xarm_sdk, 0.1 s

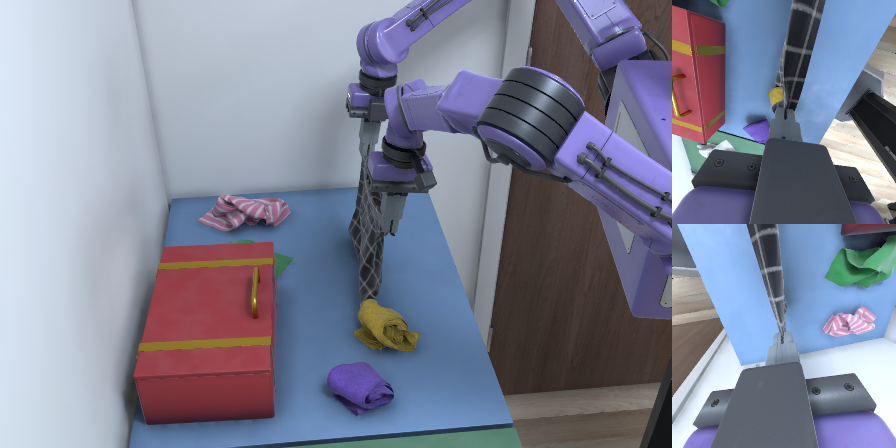R 527 -276 215, 13 3 -99, 96 25 13, 2. L 471 -52 198, 13 4 -99, -96 -25 -14, 2. Base. Camera 435 950 890, 10 -82 -57, -99 -11 -2
right.set_servo_cartesian([526.7, -275.7, 214.7, 172.3, -0.1, 104.6])
right.set_gripper_position(22)
left.set_servo_cartesian([471.3, -52.4, 197.5, -172.1, 0.4, -75.1])
left.set_gripper_position(22)
base.move(0.0, 0.0, 0.0)

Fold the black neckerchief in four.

right.set_servo_cartesian([547.1, -271.0, 236.0, 170.5, -0.4, 102.9])
right.set_gripper_position(19)
left.set_servo_cartesian([497.3, -45.6, 215.7, -170.0, 0.5, -76.7])
left.set_gripper_position(25)
